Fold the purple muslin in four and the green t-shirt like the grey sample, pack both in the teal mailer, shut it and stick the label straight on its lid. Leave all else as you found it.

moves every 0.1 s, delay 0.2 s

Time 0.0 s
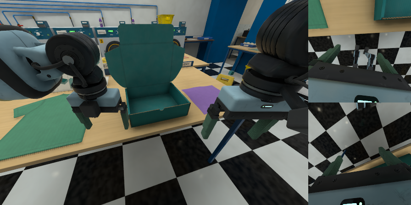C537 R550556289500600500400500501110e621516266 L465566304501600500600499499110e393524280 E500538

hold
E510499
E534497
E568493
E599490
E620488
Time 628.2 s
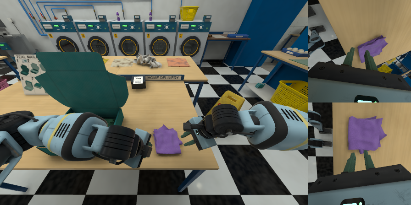C541 R538609310468593517469473591028e626554273 L494609298528591531542460581034e402561291 E500542

R504493516501490495500 L485493501506512508500
R503495514501491495500 L487495501505511507500
R503496512500493496500 L488496502504509506500
R503496511500494497503 L490496501503508505503
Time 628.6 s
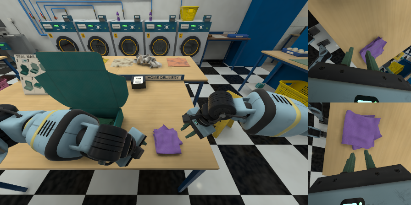C541 R539607317473595513453476585028e623552276 L487606299523591535560459568037e398556290 E500542

R502496509501495497500 L492496500503506504500
R501497507500496498500 L494498500503505503500
R501499504500498499500 L496499501
hold
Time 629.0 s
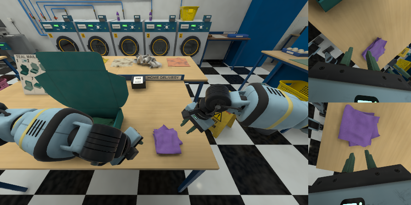C541 R540605320476596511446477581031e621551278 L484605299521591536568459561040e396553289 E500542

hold
hold
L504501503499502501500
L508502506498505502500
L511502508497507503500
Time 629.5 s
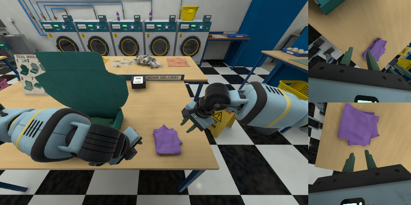C541 R541605321476597510445478581031e621551279 L483605299521590537570459559040e395553289 E500542

L511503509497507504500
L512503509497508504500
L514504510497509504500
L515505511496511505500
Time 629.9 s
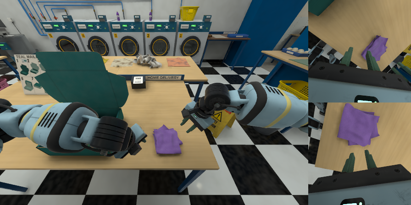C541 R541605321476597510445478581031e621551279 L487606302520593532576465554040e400552292 E500542

L515505512495512505503
L516505513495513506500
L516506513494514507500
L515507512494515507500e524496508
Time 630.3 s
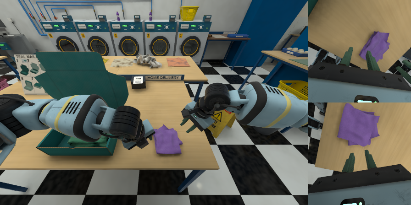C541 R541605321476597510445478581031e621551279 L493608307518596523586474543042e407551295 E500542

L513508510494516507500e524496507
L511507508494515507500
L509508506495514506500
L508507506497510503500
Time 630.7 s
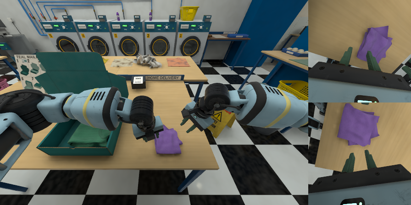C541 R541605321476597511445478581031e621551279 L500611312511599511596486524043e418550299 E500542

L506508505498507502500
L505507504498505501500
L505507503499504500500
L504506503499504500500
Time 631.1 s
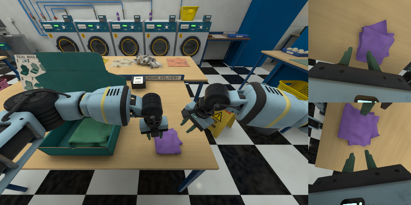C541 R541605321476597510445478581031e621551279 L504615315506600503600494508043e426552300 E500542

L502505502499503501500
L502505501499503501500
L502505501
L501504500500502500500
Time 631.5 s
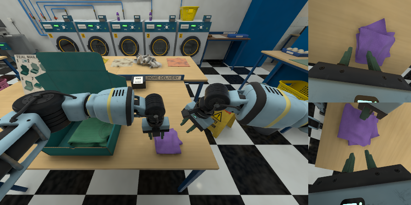C541 R541605321476597510445478581031e621551279 L505617316505600501600495503043e428553300 E500542

L500503500500502500500
hold
hold
hold
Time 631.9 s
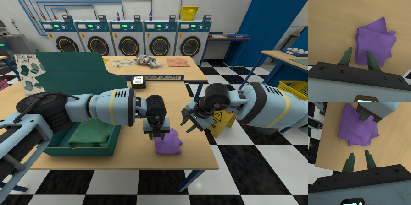C541 R541605321476597510445478581031e621551279 L506619316505600500600495499043e429554301 E500542

L500504500
L500508500499498500500
L501512500499497500500
L501513501500496500500
L501512500500497500500
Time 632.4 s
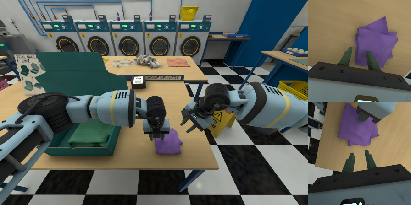C541 R541605321476597510445478581031e621551279 L506621316505600500600495501043e429555300 E500542

L500509500500498500500
L500505501500498500500
hold
hold
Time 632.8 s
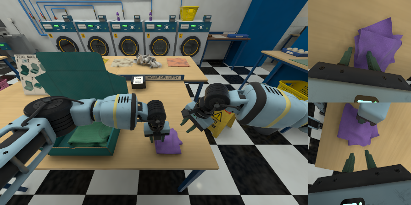C541 R541605321476597510445478581031e621551279 L506626316505600500600495505043e430557300 E500542

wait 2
L500501500
L500502500
L500502500
L500502499
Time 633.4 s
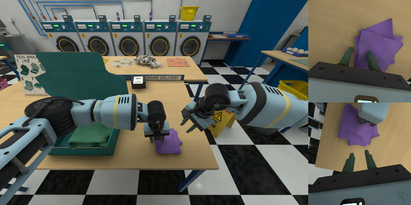C541 R541605321476597510445478581031e621551279 L506626317505600500600495506043e430558300 E500542

L500502499
L500502500
L500503500
hold
L500502500
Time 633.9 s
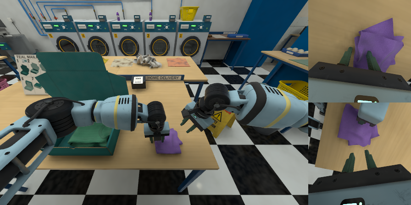C541 R541605321476597510445478581031e621551279 L506627317505600500600495506043e430558300 E500542

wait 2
L501502500500500500496
L502502500500500499491
L503502500
L502502500500500500493
L503502500500500499500
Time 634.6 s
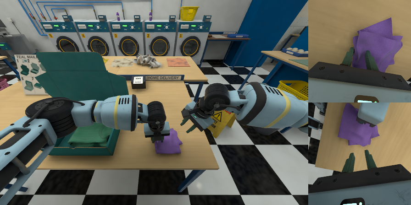C541 R541605321476597510445478581031e621551279 L507627317506600500600494506034e430558300 E500542

L502502500500500499495
L503502500500500499500
L503502500500500499495
L503502500500500498500
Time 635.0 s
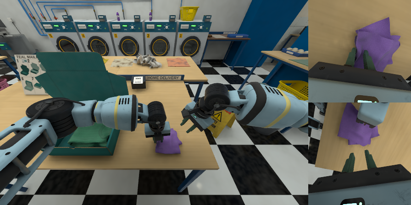C541 R541605321476597510445478581031e621551279 L508627317508600501600492506023e430559300 E500542

L503502500500500498494
L503502500500500498500
L503502500500500498495
L503502500500500497500
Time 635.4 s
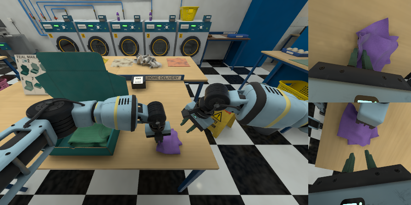C541 R541605321476597510445478581031e621551279 L509627317510599501599490506013e430559300 E500542

hold
L501502500500500499500
hold
L500502500500501500495
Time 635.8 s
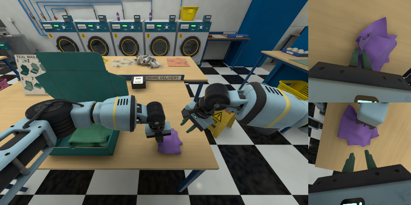C541 R541605321476597510445478581031e621551279 L510627317513599501599487506010e429560300 E500542

L500502500500501500495
hold
hold
hold
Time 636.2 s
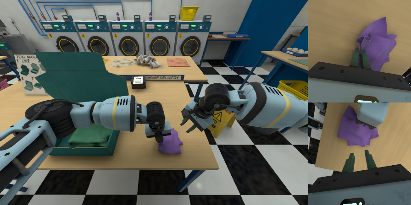C541 R541605321476597510445478581031e621551279 L510626317514599501599486505008e429560300 E500542

hold
L500501500
L500497500
L501492500
L502487500
L503483500
L505480500
